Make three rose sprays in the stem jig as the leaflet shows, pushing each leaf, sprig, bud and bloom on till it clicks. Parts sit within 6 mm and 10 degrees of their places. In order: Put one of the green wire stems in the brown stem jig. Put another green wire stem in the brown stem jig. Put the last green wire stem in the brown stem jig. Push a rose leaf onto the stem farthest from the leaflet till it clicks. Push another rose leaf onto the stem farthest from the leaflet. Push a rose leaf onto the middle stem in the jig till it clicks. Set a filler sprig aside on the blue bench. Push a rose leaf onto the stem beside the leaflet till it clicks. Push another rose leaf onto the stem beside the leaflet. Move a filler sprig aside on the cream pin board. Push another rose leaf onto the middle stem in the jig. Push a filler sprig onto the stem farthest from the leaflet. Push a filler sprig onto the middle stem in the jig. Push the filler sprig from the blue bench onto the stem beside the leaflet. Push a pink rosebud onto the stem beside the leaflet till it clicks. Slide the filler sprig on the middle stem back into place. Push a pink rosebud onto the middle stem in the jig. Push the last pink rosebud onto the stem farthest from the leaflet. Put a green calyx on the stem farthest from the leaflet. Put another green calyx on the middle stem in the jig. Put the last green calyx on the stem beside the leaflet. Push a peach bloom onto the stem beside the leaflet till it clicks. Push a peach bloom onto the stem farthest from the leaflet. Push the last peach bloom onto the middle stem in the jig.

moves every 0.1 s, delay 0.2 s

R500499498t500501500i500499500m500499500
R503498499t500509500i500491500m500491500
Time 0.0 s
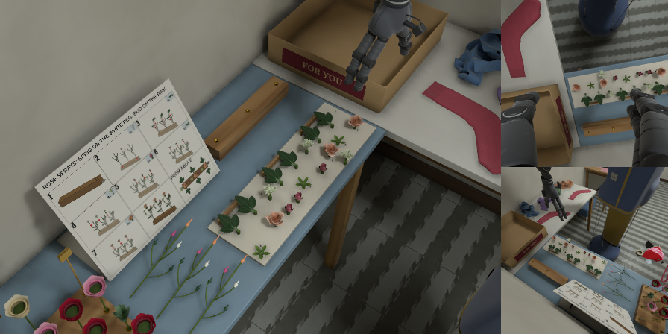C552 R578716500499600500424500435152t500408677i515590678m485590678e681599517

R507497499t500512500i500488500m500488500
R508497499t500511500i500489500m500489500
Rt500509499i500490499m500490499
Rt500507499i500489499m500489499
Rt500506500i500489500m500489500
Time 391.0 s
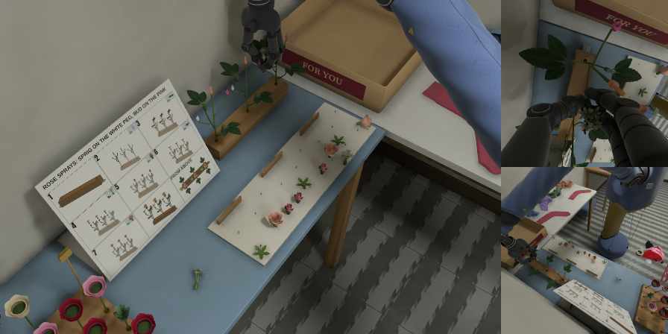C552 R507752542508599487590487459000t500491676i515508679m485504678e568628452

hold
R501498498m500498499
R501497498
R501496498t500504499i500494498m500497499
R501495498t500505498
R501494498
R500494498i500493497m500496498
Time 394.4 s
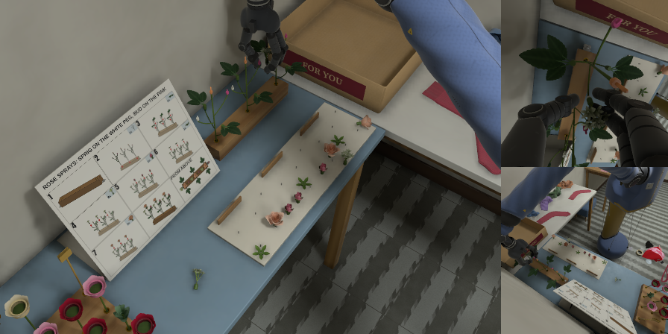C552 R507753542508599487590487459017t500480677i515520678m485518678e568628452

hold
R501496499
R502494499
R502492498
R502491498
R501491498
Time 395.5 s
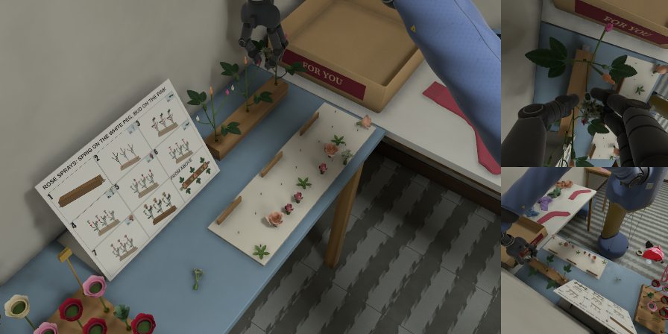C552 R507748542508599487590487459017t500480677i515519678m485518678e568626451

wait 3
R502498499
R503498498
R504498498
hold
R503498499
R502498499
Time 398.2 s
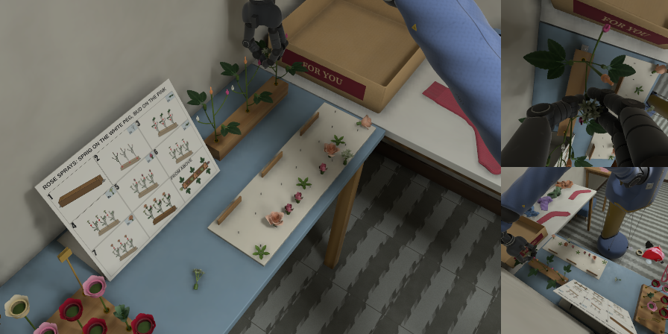C552 R508748541508599487590487459000t500491676i515514678m485507676e569625451

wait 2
R501498499
R500498499
R499498499
R499498500
R499498500
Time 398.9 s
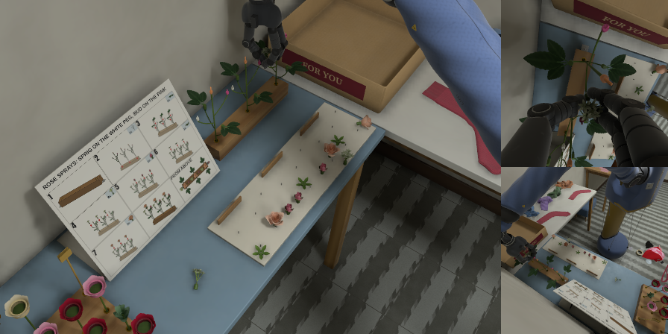C552 R508748541508599487590487459000t500491676i515514678m485507676e568625451

R499498499
hold
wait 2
R501499499t500504498i500493498m500498500
R501500499t500505498
R502500499499500501500
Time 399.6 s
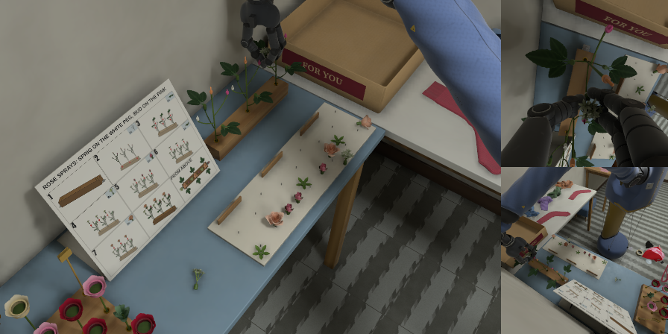C552 R507748542508599487590487459000t500491676i515514678m485507676e568626451

R502500499497500502500i500493497
R502500500495500500500t500505498m500498499
R500501501495500495500
R499501499501500493500
R499501497507500494500
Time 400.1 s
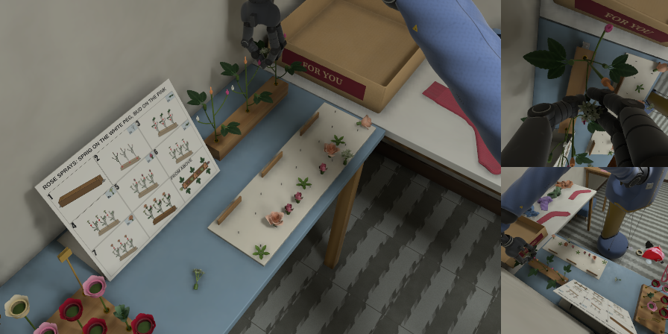C552 R507749542510598482590483460000t500492676i515513678m485507677e569631454

R501499495510500500500
R504499496508500506500
R505498498503499509500
R505499501497499509500
R502499502492500505500t500503499i500494498m500499500
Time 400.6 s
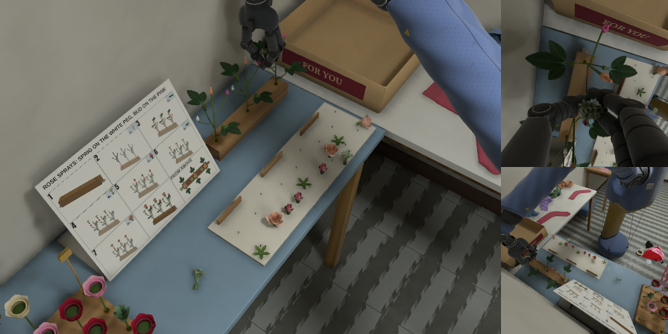C552 R507749541507599492590490458000t500492676i515513677m485506676e567623448

R501499502490500500500
R500500500496500496500
R500499497503500495500t500504498i500493498m500498499
R500498495504500497500t500505498m500497499
R500498496502500499500i500494498
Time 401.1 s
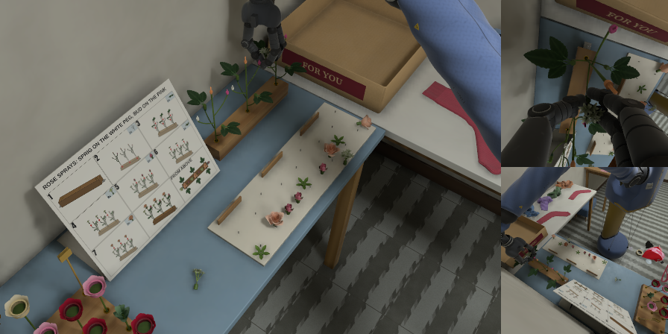C552 R507749542508599486590487459000t500492676i515513678m485506677e569627452

R501499499m500498499
hold
hold
hold
R501498498
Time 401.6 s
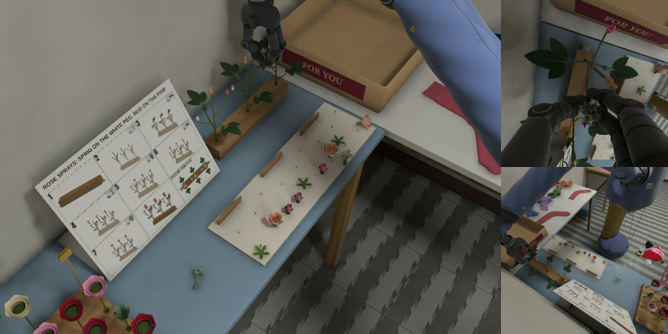C552 R507749542508599487590487459000t500492676i515513678m485506677e568626451

R501497498
R501496498
R500495498
R500494498t500504498i500493497
hold
R501494498
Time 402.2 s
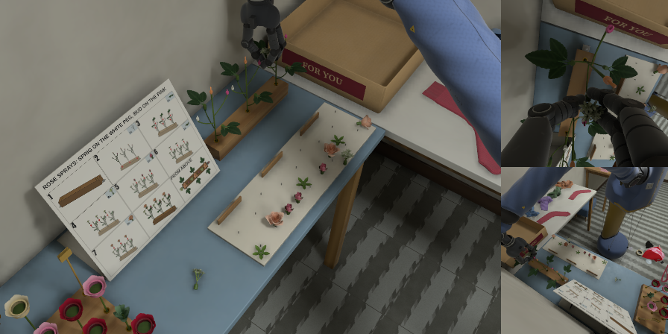C552 R507749542508599487590487459000t500492676i515513678m485506677e568626451

hold
hold
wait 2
R500498498
R500499498
R501500499
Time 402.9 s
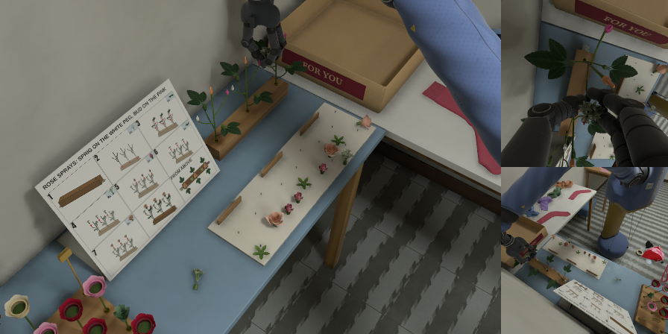C552 R507749542508599487590487459000t500492676i515512678m485506676e568626451

R501500499
hold
R501500498
hold
hold
Rt500503499i500495498
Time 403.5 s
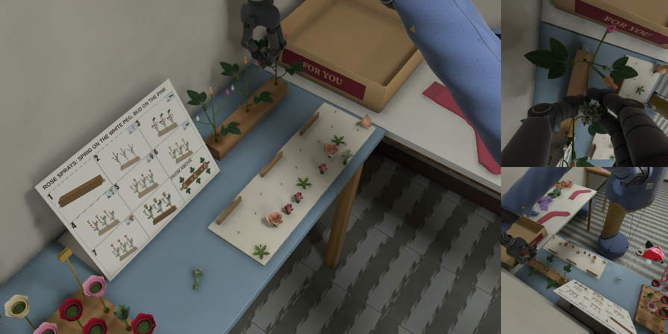C552 R507749542508599487590487459000t500492676i515512677m485506676e568626451

Rt500501500i500498500m500499500
Rt500499500i500501500m500501500
Rt500498500i500502500m500502500
Rt500496500i500503500m500504500
Ri500503500m500504500
hold
Ri500502500
hold
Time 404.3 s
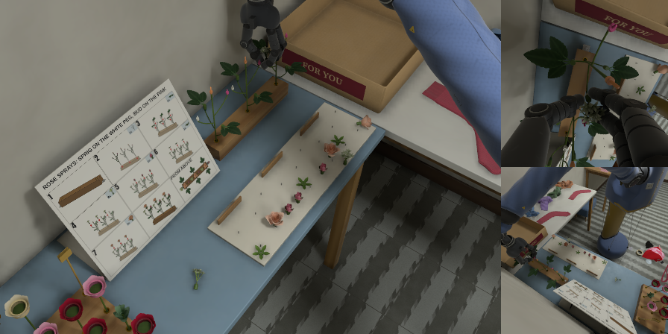C552 R507749542508599487590487459003t500488676i515516678m485510677e568626451

R501498499
Rt500497500i500499500m500501501
Ri500497500m500503501
R502496499t500497500
R502494499
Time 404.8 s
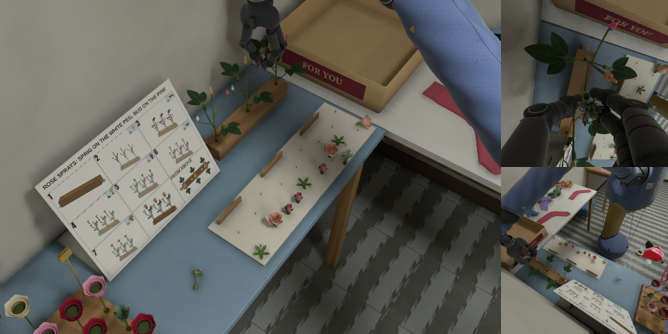C552 R507749541508599487590487459006t500486676i515516678m485512677e568626451

R501493499
R501495499m500501500
R501496499
hold
hold
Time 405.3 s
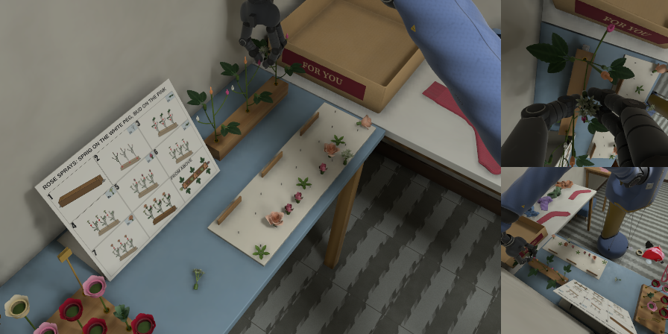C552 R507748541508599487590487459007t500484676i515514678m485514678e568625451

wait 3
R501498500t500504500i500496500m500496500
R502497501
Rt500504500
Rt500499500i500501500m500496500
R501498499t500499500m500496500
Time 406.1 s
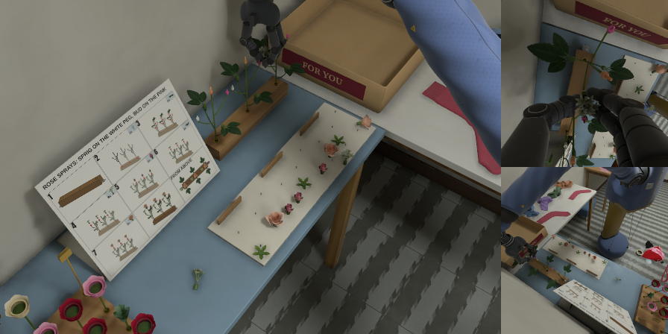C552 R507747542508599487590487459002t500487677i515512678m485511678e568626451

Rt500502499i500498499m500499500
Rt500505498i500496499m500500499
hold
hold
hold
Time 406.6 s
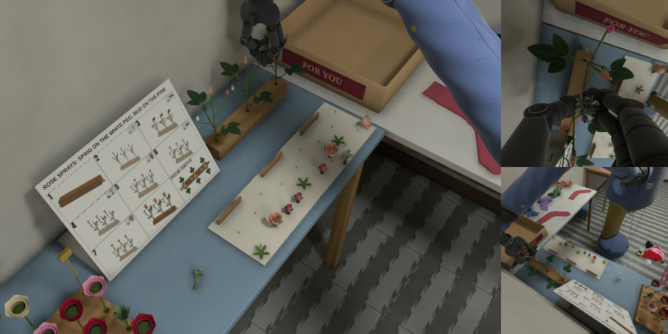C552 R507747542508599487590487459000t500488676i515512678m485508677e568626451

hold
R501497499
R501496499
R501495499
R502495499
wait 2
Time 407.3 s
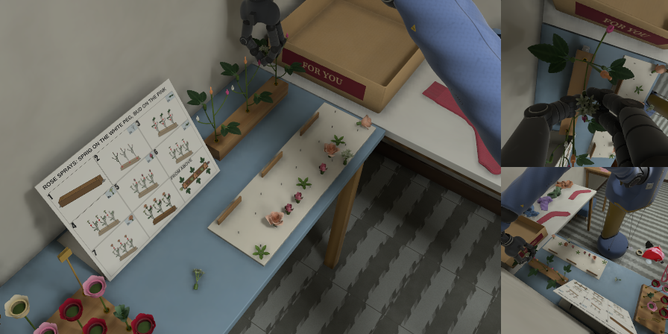C552 R507746542508599487590487459000t500489676i515512678m485509677e569625451

R501498499
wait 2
R501499499i500496498
R501501499
R501502499t500502500
R502501499i500497499
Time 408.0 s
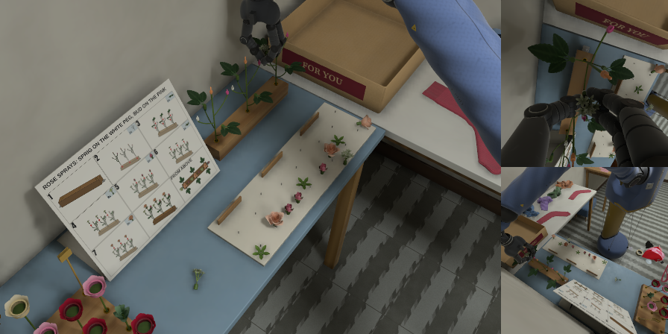C552 R507747542508599487590487459000t500489676i515512678m485509677e568626451

hold
hold
R501499499
hold
hold
hold
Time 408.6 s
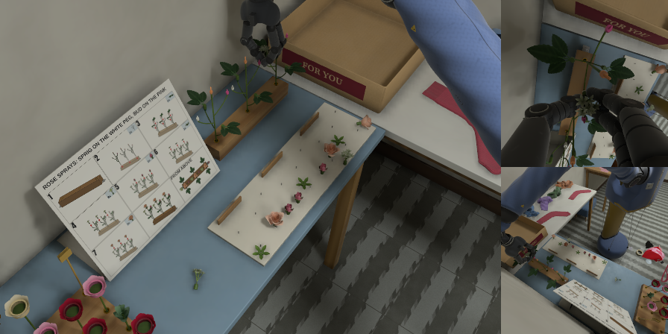C552 R507747542508599487590487459000t500489676i515512678m485509677e568626451

Rt500501499i500498499
Rt500499500i500499500
Rt500498500i500502500m500502500
Rt500497500i500503500m500503500
Rt500496500i500504500m500505500
Rt500491500i500508500m500509500
Rt500484500i500516500m500517501
Rt500478500i500523500m500524501
Ri500517500
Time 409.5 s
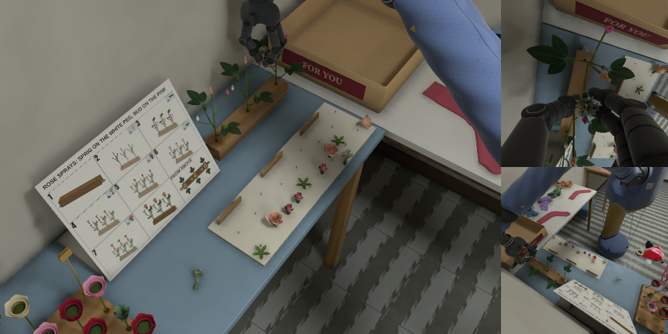C552 R507748542508599487590487459013t500481676i515518678m485515677e568626451

hold
Ri500503500
hold
hold
hold
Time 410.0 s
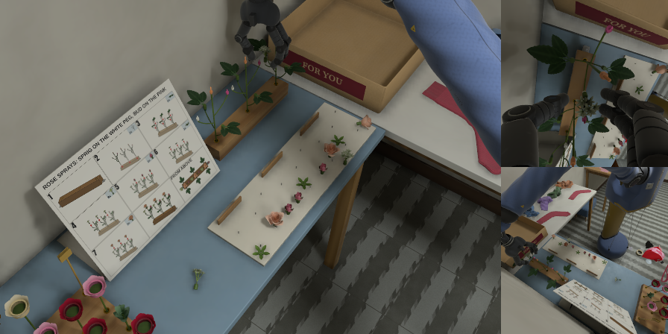C552 R507748542508599487590487459054t500461676i515537678m485537678e568626451

R501497499
R501495499
R501490499
R502484498
R502477498
R501472499
R504470496500498500500
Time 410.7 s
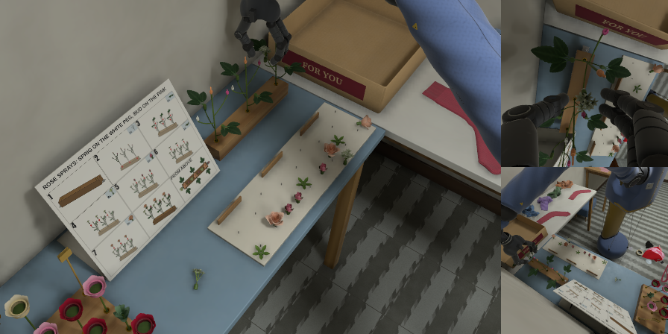C552 R507742542508599487590487459054t500461676i515537678m485537678e569623450

R510472489500495500500
R518477479499490500500
R527484470499486500500
R533494465499483501500
R534503463499481501500
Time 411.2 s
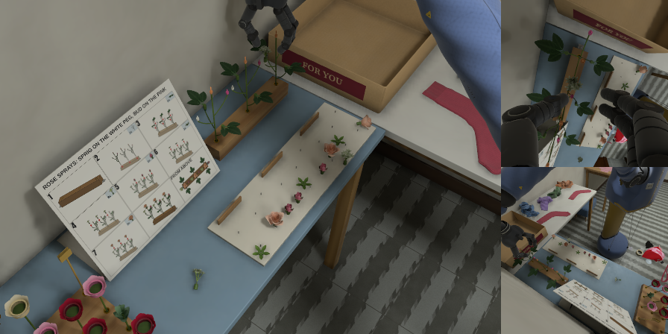C552 R516730533509599488596488474054t500461676i515537678m485537678e572609441

R533510464499481500500
R531515466498483499500
R530520467498483500500
R530523468498482500500
R530525468499482500500
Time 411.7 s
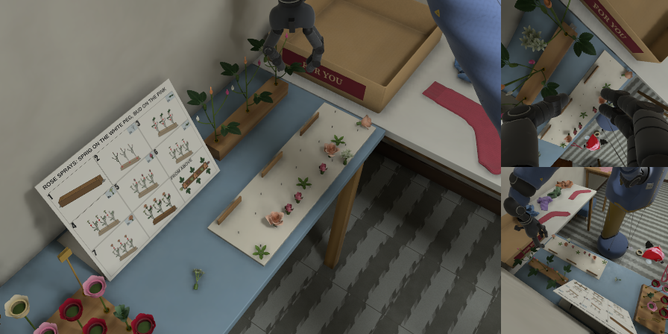C552 R532738515512599490599489507054t500461676i515537678m485537678e567597425

R528526469499483500500
R528529469498483500500e473513485
R528530470498482500500e472516487
R528530471499482500500
R527529471499482500500
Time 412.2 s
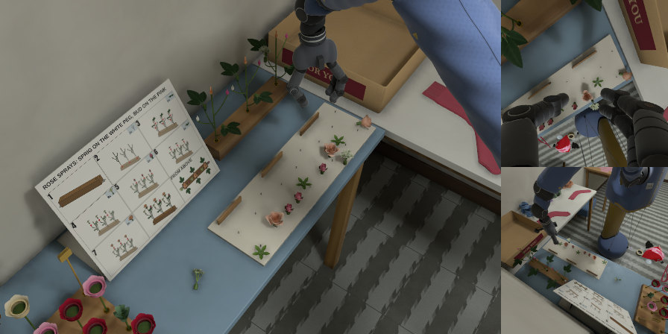C552 R547754499515599493591489539054t500461676i515537678m485537678e554599413

R527529471498482500500
R527529470498482500500
R523525474499485500500
R517517481500490499500e484517495
R511510489500494499500e489514499
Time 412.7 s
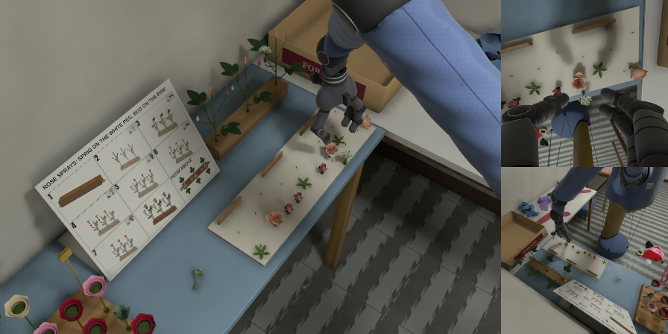C552 R560769485516599496575490565054t500461676i515537678m485537678e543605406

R506503495e495508503
Re499505505
hold
hold
hold
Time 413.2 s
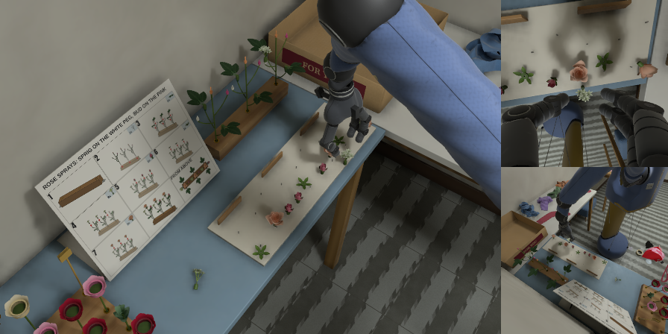C552 R562771484517598496573490567054t500461676i515537678m485537678e540608404

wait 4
R501499500
hold
hold
hold
R503499497
R505501495
R507505494
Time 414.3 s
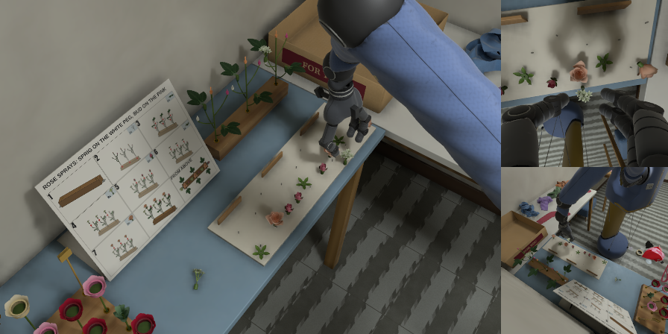C552 R562771484517598496573490567054t500461676i515537678m485537678e540608404

R507510494
R505514495
R502517498
R501518499e495517514
R501517499e495517513
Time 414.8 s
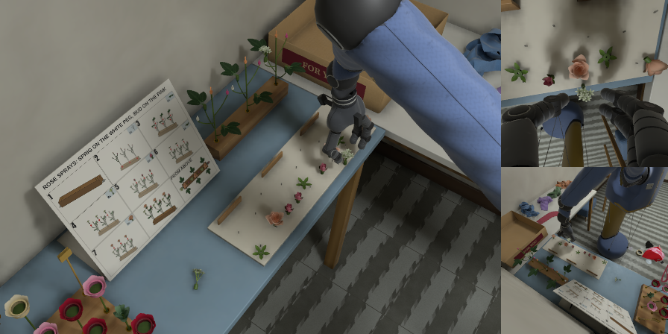C552 R564778482517598496573490567054t500461676i515537678m485537678e539611406

R501512499e496514511
R502508499e498511509
Re499508507
hold
hold
